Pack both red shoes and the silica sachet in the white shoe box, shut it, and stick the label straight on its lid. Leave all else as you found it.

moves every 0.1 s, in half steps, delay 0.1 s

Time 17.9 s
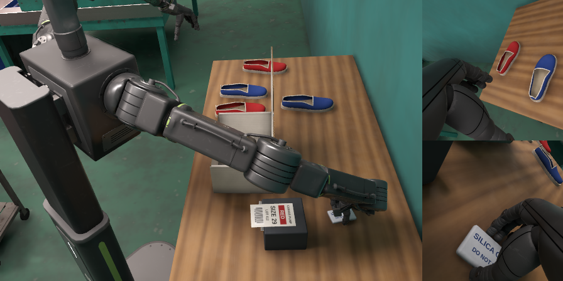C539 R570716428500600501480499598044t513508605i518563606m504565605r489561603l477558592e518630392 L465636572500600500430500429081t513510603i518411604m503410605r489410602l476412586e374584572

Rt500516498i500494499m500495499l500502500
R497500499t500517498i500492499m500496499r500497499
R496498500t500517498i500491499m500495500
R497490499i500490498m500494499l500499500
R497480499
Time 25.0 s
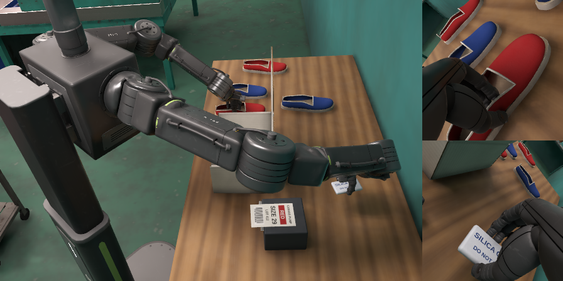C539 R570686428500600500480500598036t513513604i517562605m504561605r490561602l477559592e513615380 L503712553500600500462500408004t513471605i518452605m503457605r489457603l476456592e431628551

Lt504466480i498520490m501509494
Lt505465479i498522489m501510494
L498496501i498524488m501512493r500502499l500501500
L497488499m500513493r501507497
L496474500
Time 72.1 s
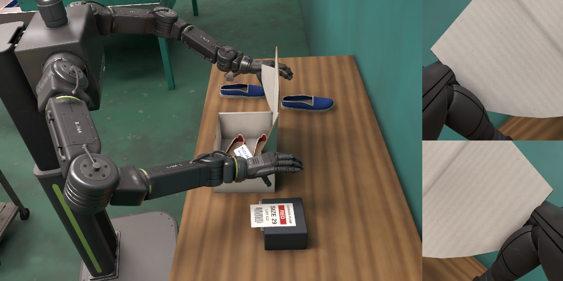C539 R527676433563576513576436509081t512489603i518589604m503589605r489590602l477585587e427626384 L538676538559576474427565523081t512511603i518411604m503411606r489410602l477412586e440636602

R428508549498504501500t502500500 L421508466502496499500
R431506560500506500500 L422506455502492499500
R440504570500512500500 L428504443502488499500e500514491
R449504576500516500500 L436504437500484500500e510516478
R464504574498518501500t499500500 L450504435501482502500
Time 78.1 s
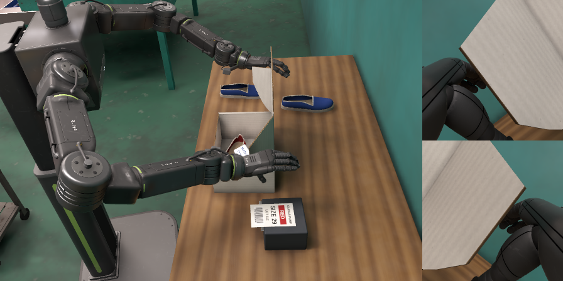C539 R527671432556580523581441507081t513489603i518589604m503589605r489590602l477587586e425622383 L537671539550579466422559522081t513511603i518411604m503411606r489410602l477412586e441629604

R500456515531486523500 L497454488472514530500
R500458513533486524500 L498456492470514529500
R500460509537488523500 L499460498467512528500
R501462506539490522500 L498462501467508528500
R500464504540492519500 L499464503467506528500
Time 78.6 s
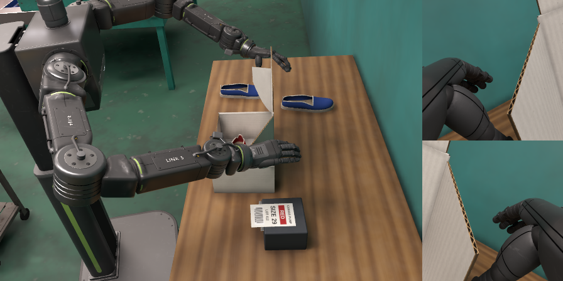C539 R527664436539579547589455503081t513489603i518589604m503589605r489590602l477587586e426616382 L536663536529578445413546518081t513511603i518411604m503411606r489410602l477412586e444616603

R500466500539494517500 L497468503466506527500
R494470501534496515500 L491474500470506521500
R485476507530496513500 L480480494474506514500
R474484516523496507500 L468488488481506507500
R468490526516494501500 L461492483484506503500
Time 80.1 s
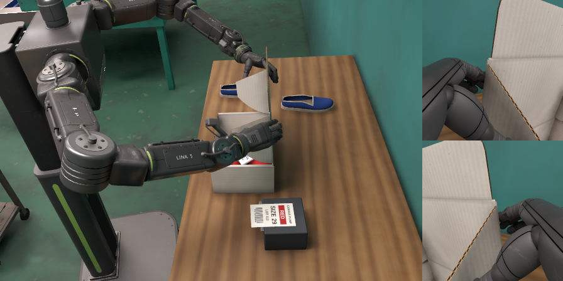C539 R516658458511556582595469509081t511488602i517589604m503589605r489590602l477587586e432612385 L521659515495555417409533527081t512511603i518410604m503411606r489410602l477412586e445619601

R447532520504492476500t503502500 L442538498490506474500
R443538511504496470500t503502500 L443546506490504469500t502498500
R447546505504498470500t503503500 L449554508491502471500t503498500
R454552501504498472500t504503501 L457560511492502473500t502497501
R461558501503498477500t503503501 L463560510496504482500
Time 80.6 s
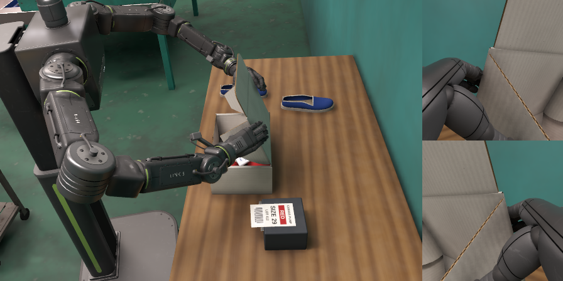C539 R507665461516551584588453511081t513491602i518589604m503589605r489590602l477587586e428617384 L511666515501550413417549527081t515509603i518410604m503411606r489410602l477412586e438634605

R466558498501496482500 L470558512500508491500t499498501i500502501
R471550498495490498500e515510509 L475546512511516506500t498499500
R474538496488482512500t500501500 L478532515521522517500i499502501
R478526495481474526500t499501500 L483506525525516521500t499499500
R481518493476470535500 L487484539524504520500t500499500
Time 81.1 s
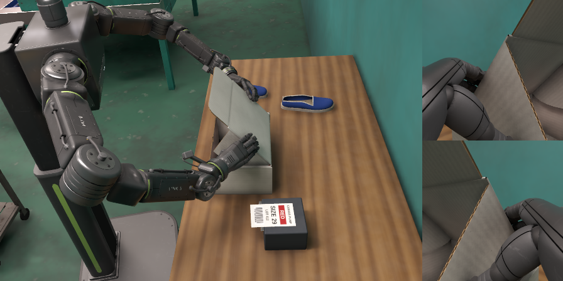C539 R500676460510554584585452521081t514493603i518589604m503589605r489590602l477587586e430620385 L505676518492556417420546539081t513507603i518410604m503410605r489410602l477412586e437635605

R490510492474472539500 L476460548525488517500t499503500
R494506492473474541500 L457440551526476514500t499504500
R497506493476480535500t499499501 L439428545527468512500i500499500
R497506493481484526500t498497500m499497501e526480512 L429426542527466512500
R497506495488490517500t499496499m499496501r498497501 L435436532522470510500i501498500
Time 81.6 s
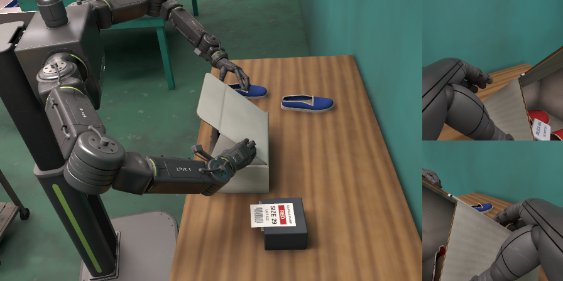C539 R498678458481565574588478542081t513492604i518590604m504592604r491593601l477587586e434613386 L497666528497570428411530533081t513510603i517412605m503411606r489410602l477412586e431615617

Rt499498499m498496501r498496501 L449452523517478508500
Rm498495501r497495502 L468472512511486506500
hold
Rr497495502
Rm498495501r497495502
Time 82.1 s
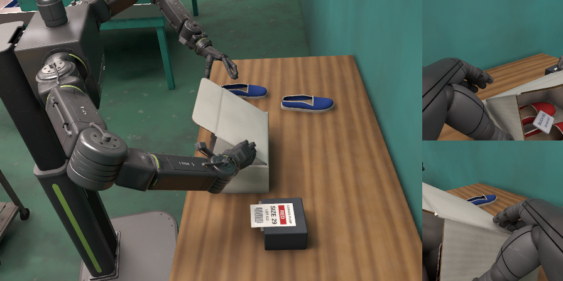C539 R498678458477566571587482545081t513490603i518589604m504591605r491592602l477587586e435613387 L491660531502575434406524525081t513510603i518413605m503411606r489410602l477412586e427604620

Rr496494502 L497498499i500498499
Rm497496501
Rm498496501
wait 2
Rr497494501
Rm499497501
hold
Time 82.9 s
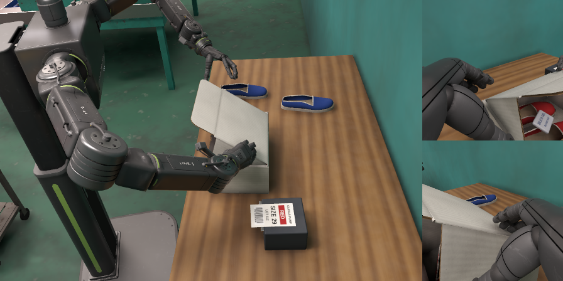C539 R498678458477566571587482545081t513490603i518589604m503589606r490590602l477587586e435613387 L491660531502575434406524525081t513510603i518414605m503411606r489410602l477412586e427603620

hold
Rm499498500
hold
hold
hold
hold
Rr498495502
Rm500499500
hold
hold
hold
hold
hold
hold
hold
hold
hold
Rm499499500
hold
Rr498494501
hold
hold
hold
Rm500499500
Rm501500500
Rr498494502
hold
Rm499500500
Rr498494502
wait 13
Rm500500501
hold
hold
Rr497493501
hold
Rm501499499
hold
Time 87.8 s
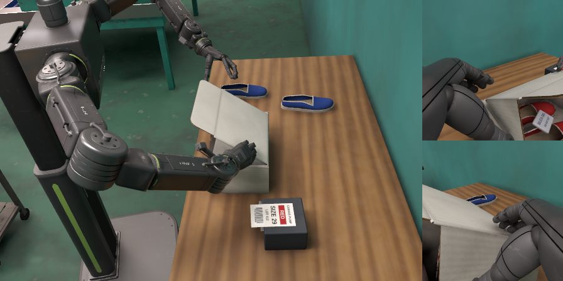C539 R498678458477566571588482545081t513490603i518589604m503590606r489590602l477587586e435613386 L491660531502575434406524525081t513510603i518414605m503411606r489410602l477412586e427603620

hold
hold
Rm499500500r498494502
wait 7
Rr498494502
hold
hold
hold
hold
hold
hold
L491494489500500504500
L480486476500498509500
L463474453502496519500
L449462433503494525500
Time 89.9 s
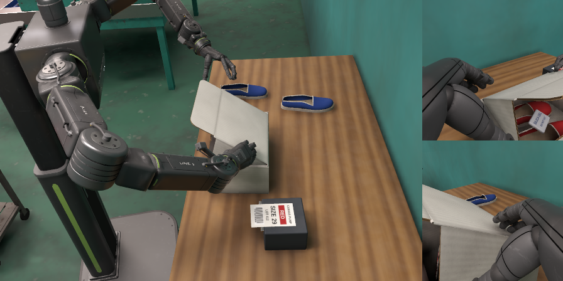C539 R498678458477566571588482545081t513490603i518589604m503590605r490590602l477587586e435613386 L488658528499575434405520525081t513510603i518414605m503411606r489410602l477412586e428600619

L442460412504496529500
L443466401504502529500
L456478390502514523500e561436412
L471490384500526515500e567454401
L483502376497538508500e571478395
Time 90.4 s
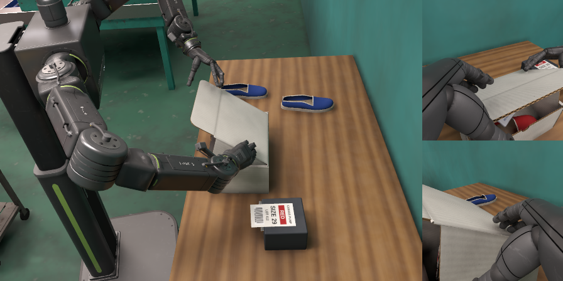C539 R498678458477566571588482545081t513490603i518589604m503590605r490590602l477587586e435613387 L478652508483575436404502529081t513510603i518414605m503411606r489410602l477412586e439586604

Rr497493502 L490508373496544502500e570494389
L492516378495546498500e564508389
L492520387494546496500
L486528407495540498500
L480534428495536498500
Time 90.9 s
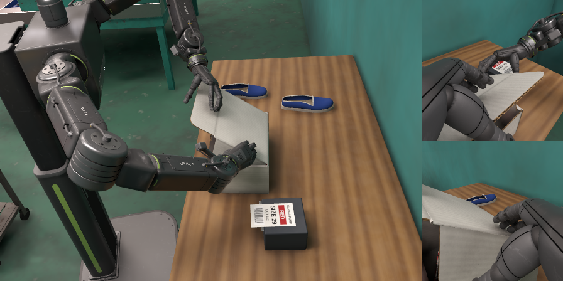C539 R498678457477566571587482545081t513490603i518589604m503590605r490590602l477587586e435613386 L476656484463574443418503557081t513510603i518414605m503411606r489410602l477412586e451586582

R496500502 L474542448495530498500
R499498503500500504500 L471546461495526498500
R511486506496492511500r498494501e518490511 L470546468496524500500
R526474508490486518500e540482524 L471544470497522499500
R547468507486480522500r500501499e561482538 L476536476498518501500
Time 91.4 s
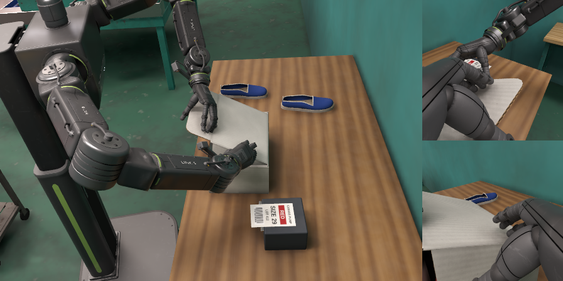C539 R500677458472566569587487548081t513490603i518589604m503590605r487584604l476587587e437612388 L470665475453572449430505572081t513511603i518414605m503411606r489409602l477412586e456594573

R566478505484480523500r501505499e576492555 L482526484498512501500e508520479
R582504502489484518500r502506499e586514568 L490516492r500502501e506518489
R590530498 L494506496500504500500
R581556498497496503500 L496502500
R561570498
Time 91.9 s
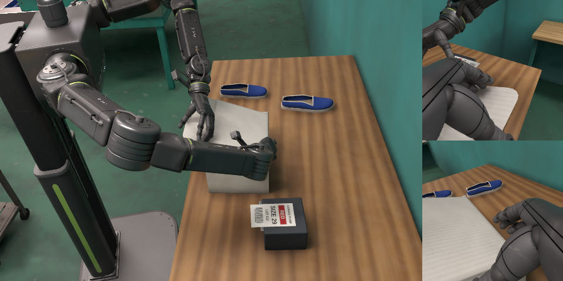C539 R515679457457567561582500557081t513490603i518589604m503590605r489590603l476587586e453614401 L468668472450572451434506575081t513511603i518414605m503411606r490409602l477412586e457597571

R532578498 L498500501
R506576499 L500502500r500502501
R484560503 L506504499
R473540504 L513506499
R471520504 L519510498496500495500
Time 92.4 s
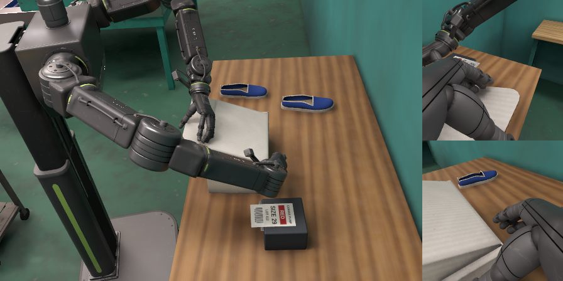C539 R518692457457567561582500558081t513490603i518589604m503590605r489590602l477587586e458623407 L469668472450572452435506575081t514511603i518414605m503411606r490411603l477412586e457597570

R477510502 L519512498493498490500r499501500
L512514501489496481500
R491502504 L506514504483492473500t494496501
Ri501493503 L503514505480492467500t491494502r499499500
Ri501491504 L501514506479490464500t490492502
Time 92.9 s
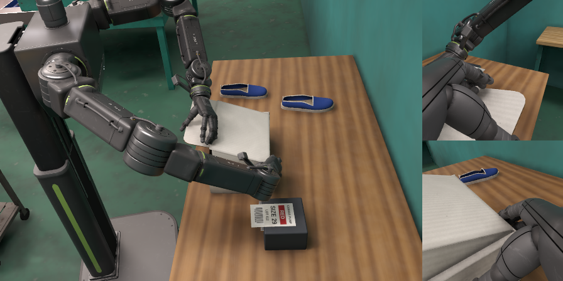C539 R516693457458567561582500557081t513490603i517595602m503590605r489590602l477587586e456624405 L471671471462574444434520572081t519516601i518414605m503411606r489411603l477412586e457610577

Ri501490504m501499501 L501514506478490462500t488490503
Ri501490504 L501516506480488461500t488489503
Ri501489504 L505516506480486461500t487487504
Ri502488504 L507516506482484462500t486486504
Ri502487504 L509516505482482462500t484484504
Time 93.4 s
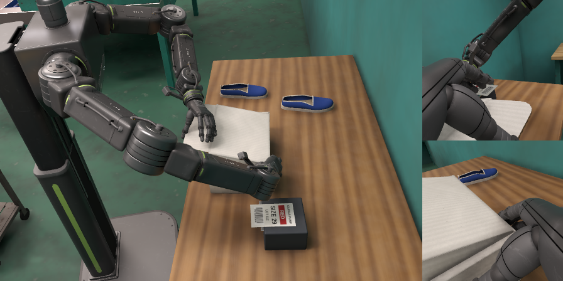C539 R516693457459567561583500556081t513490603i516594602m503591605r489590602l477587586e456624405 L471674472486572432437546562081t519517601i518414605m503411606r489410603l477412586e449635587

Ri502485505 L511516506484480461500t483483504
Ri503484506m501497501 L512516508486478460500t482482504
Ri503482506 L515516509488474459500t481480504
Ri503479507 L519516509490472459500t480478504
Ri504479507m501496500 L523516507492470458500t478476504
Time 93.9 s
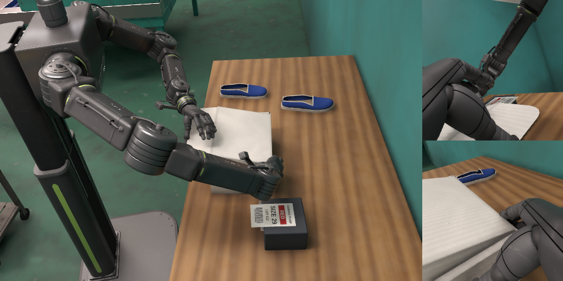C539 R517693457459567562583500555081t513490603i516594602m503591606r489590602l477587586e456624405 L473676473515566426442566547081t517516601i518414605m503411606r489410603l477412586e433659588

Ri504479506 L525512506493468457500t480476503
Ri503483504m500500499 L523508507495466460500e400592449
Rm500502500 L530504508498466468500t495488501r500502500
Ri502482504 L538500507503468477500t498491501
L547498502506476489500t500493501m497507501r500503500l499501501
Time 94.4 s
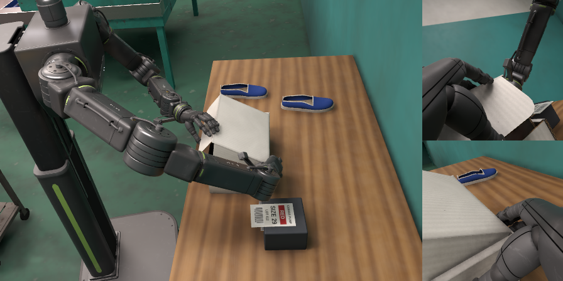C539 R516693457459567562583500556081t513490603i518590604m504589605r489590602l477587586e456624405 L479677473546556431452581534081t502503604i519413605m505405604r490408602l478411585e415676579

L552500498510484502500t502494501i498497499m498508501r500503501
Ri502481505 L557504496516488515500t504496501m498509501l497502502
Ri504478506 L558510493521488526500t504498501i496498499m498509502
Ri505475507m500498500 L556518492527484534500t504500501i493499499m498510502r499503501l497503502
Ri507473507 L553526491529482539500t504502500i490501500m498511502l496504503
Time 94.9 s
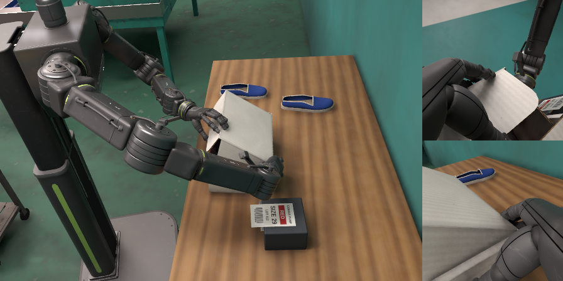C539 R517693457460567562584500555081t513490603i513597600m502592605r489590602l477587586e456624406 L486674472549563439447576537081t509503605i528409603m503406604r490409602l479410584e426670578

R499500498500500500500i508472508 L496504500497502497500t503499501i489505502m499515502r499507501l495507504
Ri509470509m502496501 Lt502499500i485508503m499517502l495507504
Ri508471509m502495501 L500502500501498502500i483509503m500517502r500507501l496506503
Ri504478505m501499500 Lt500497501i485507502m501516501
Ri503480504 L518504501t500496501i485506501r501503500l501499500
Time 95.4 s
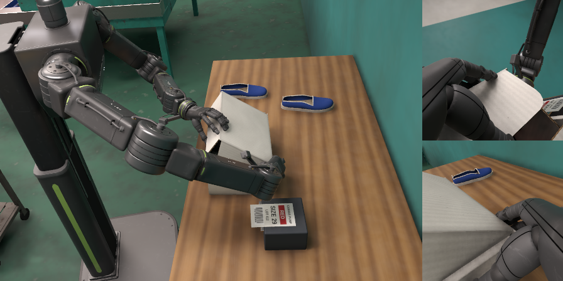C539 R518693457460567562585501553081t512490603i519589604m504589605r489590602l477587586e456624406 L485672471549562438449577538081t513508604i527413605m501411605r489415603l474417588e425671578

Rm500501500 Lt500494501i484507501m502514500r501502500l503497499
Ri503481504 Li482508500m502515500r501501500l503497498
R489500501i502482504 Lm503515500
Rt501501500 Lt499493502i481508500r501500500
Lt498492502i479508500m503515500
Li479507499m504515500r501499500
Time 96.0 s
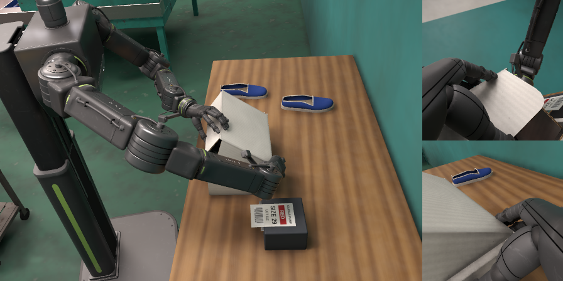C539 R518693457460567562585501553081t512489603i518588605m504590605r489590602l477587586e457624406 L485672471548564440448576539081t514509604i527413605m501412605r489415602l477416588e429668578

Rt502502501i502483504 Lt498491502i479507499l499497498
Rt502503501 Li479506499r501499500
Rt502505502i502484504 Lt497492501i478506499m504516500r500499500l499496498
Lt497493501i478505499
Rt502505501 Lt497494501i478505499r499499500
Rt502505501 Lt497495501i478504499m504517500l500501500
Li478504499m505517500
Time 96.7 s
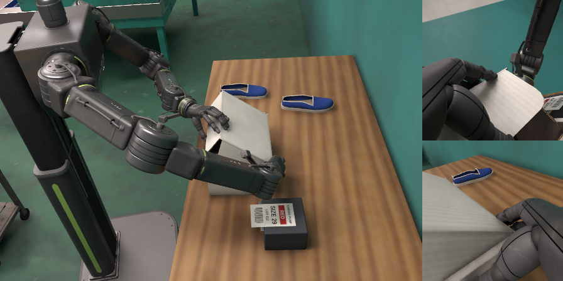C539 R518693457460567562584501554081t513492603i518589604m504590605r489590602l477587586e457624406 L485672471548564440447576538081t513508603i527413605m502412605r489413602l476413586e428668578

Lt496495500i478504498
Rt502502500 Li478503498l500501501
Li478503498m504518500
Li478503498
Li478503498m505519500l500499500
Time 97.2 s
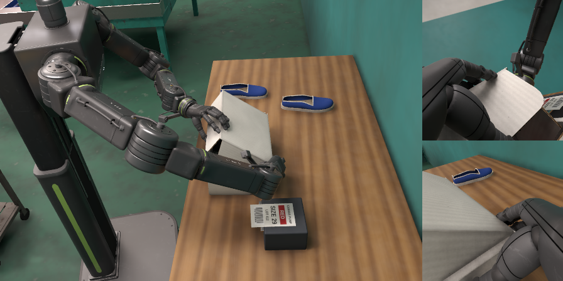C539 R518693457460567562584501554081t513492603i518589604m504590605r489590602l477587586e457624406 L485672471548564440447576538081t513506603i527412604m502411605r489413602l476415587e428668578

Li478502498
Li477502498m505520500
Lt497496501i477502498
Li477502497m504520499
Li477501497m504521499
Li477501497
Lt497496500i477501497l500498499
Li477500497m505522499
Li477500497l500499499
Lt497496501i477500497
Li477500497m504523499
Li477500497l500501501
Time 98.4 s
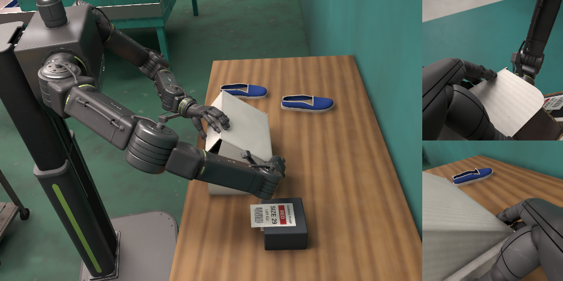C539 R518693457460567562584501554081t513491603i518589604m504590605r489590602l477587586e457624406 L485672471548564440447576538081t513507603i527411604m503412605r489413602l477414586e428668578

Li477500497l500502501
Lt497496501i477500497m504524499l500501501
Rt503502500 Lt497496500i477499497
Li477499497
Li477499497m504525499
Li477499497
Rt502502501 Li477499497
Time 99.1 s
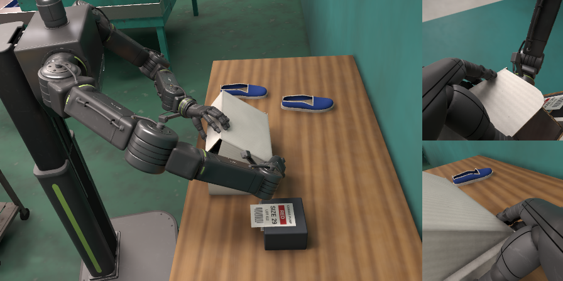C539 R518693457460567562584501554081t513492602i518589604m504590605r489590602l477587586e457624406 L485672471548564440447576538081t513506603i527411604m503412605r489413602l477415587e428668578

Li477499497m504526499
Li477499496
Li477498496m504526498l500499500
Li477498496
Lt496497501i477498496m504527498
Li477498496
Li477498496
Li477498496m504527498
Li477497496
Li477497496m504528498
Li476497496
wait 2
Li476497495m503529498
Li476497495
hold
Ri502483504
Lm504530498
Li476496495
Li476496495
Lt496495500i476496495
Li476496495
Li476496495m503531497
Li476496495
Ri503484503 Li476496495m503532497
Li476496495
Lt496496501i476496495
Li476496495
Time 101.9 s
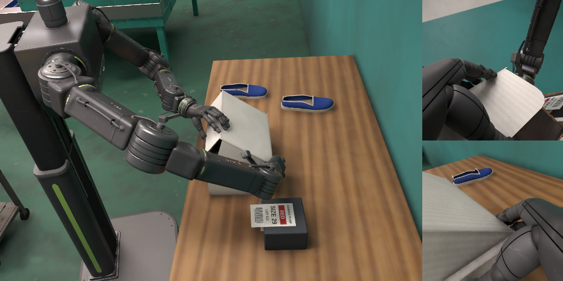C539 R518693457460567562584501554081t513491603i518589604m504590605r489590602l477587586e457624406 L485672471548564440447576538081t513507603i527411604m503412605r489413602l477415587e428668578

Ri503485503 Li476496495
Li476496495
Ri502490502 Lt495491501i493502499m501526498
Ri501492501 Li498503501m501524499
Rt501502500i500494501 Li499503501
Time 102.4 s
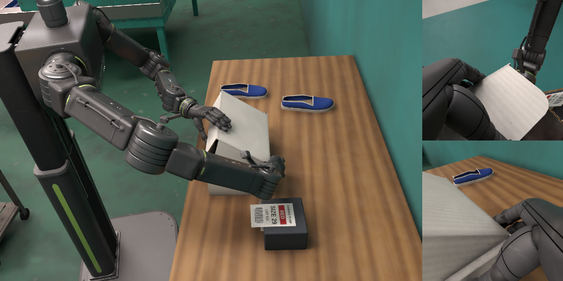C539 R518693457460567562584500554081t514492603i520584606m504590605r489590602l477587586e456624406 L486673472549565442445575538081t513512602i513410604m505418604r489413602l477415587e429668577

Ri500495500 Lt496490502i500503501m500523500
Ri500497500 Li500503500m500522500
Rt501502501i500498500 Lt496490502i500503501m499521501
Ri500499500 Lt496491501i501502501m499521501
Ri500499500 Li502501501m499520501
Ri500500499 Li503502501m499519501
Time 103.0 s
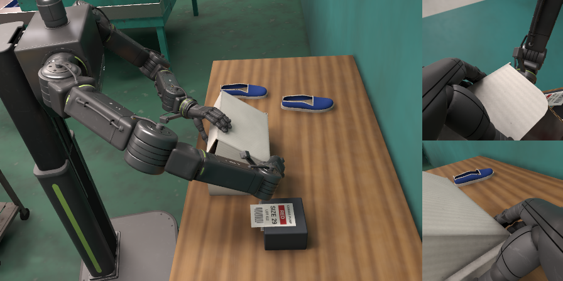C539 R518693457460567562584500554081t513492603i518586605m504590605r489590602l477587586e456624406 L486673472549565442445574538081t514511603i515411604m505418606r489413602l477415587e429668577

Ri500501499 Lm499518501
Rt501501500i500502499 Li502505502m500517501
Ri500503499
Ri500503498 Li502506502m499516500
Li502506502m499515500
Rt501501500i501503498 Lt495491502i502506502m499514500
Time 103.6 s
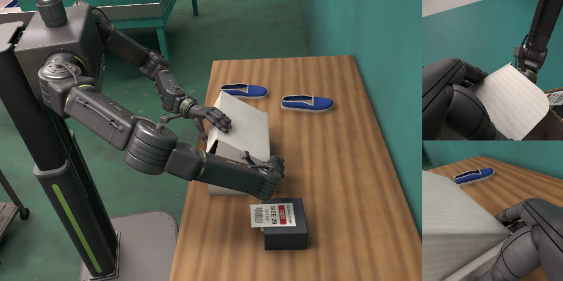C539 R517693456460567562584500554081t513493603i518589604m504590605r489590602l477587586e456624406 L487673472548565442444574537081t515512602i517412605m505418606r489413602l477415587e429668577

L502506499503502503500i502506502m499513500
Lm498511500
Ri500503498 Lt495490502m498510500
Ri500503498 Lm498509500
Ri500503498 Li501506501m498508500
Ri500503498 Lm499507500
Ri500503498 Lt494491501i501506501m499506500
Ri500503498
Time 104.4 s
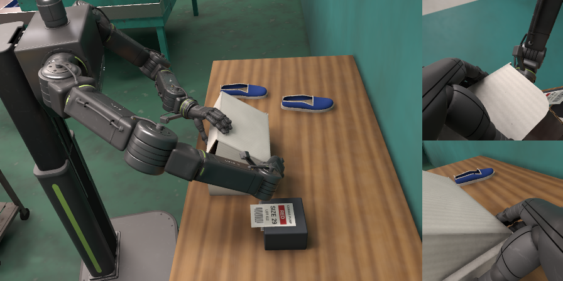C539 R517693456460567562584500554081t513493603i518590604m504590605r489590602l477587586e456624406 L487674472548566442444574538081t514512602i518413605m503417606r489413602l477415587e429668577

Li501506502m499506501
Ri501503498 Lm499506501
Ri501503498 Li502507503m500505501
Ri501503498 Lt496493501i502508503
Ri501503498 Lm500504501
Ri501503498 Li501511503
Lm500503500
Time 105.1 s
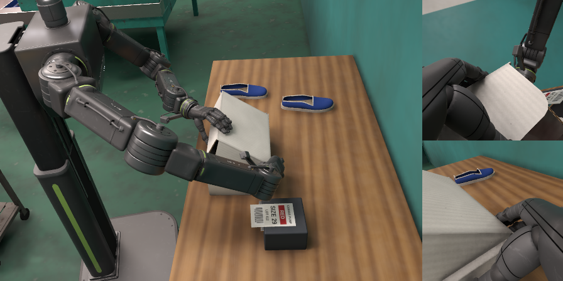C539 R517693456460567562584500554081t513493603i518591604m504590605r489590602l477587586e456624406 L487674472548566442444574538081t514511602i518411604m503416606r489413602l477415587e429668577

Ri500503498 Li500511503m501502500
Li500511503m501501500
Li500511503m501500500
Li500511503m500499500
Ri501504498 Li500511503m500499500
Li500511503m500498500
Lt495490502
Ri500503498 Lm500498500
Li501512503
Lm500499499
hold
Li500512502
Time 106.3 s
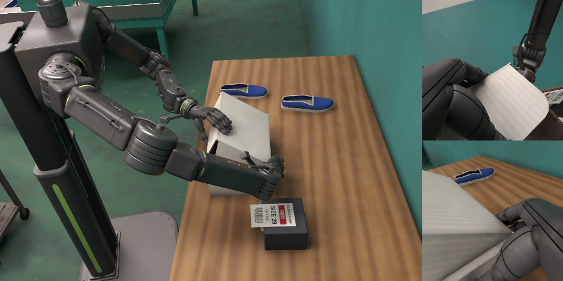C539 R517693457459567562584500555081t513493603i518591603m504590605r489590602l477587586e456624406 L487674472547566442444573538081t514513602i518413605m503414605r489413602l477415587e429668577

Ri500502498
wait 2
Ri501502498
Rt500501500
Li501511503
Lt497492501
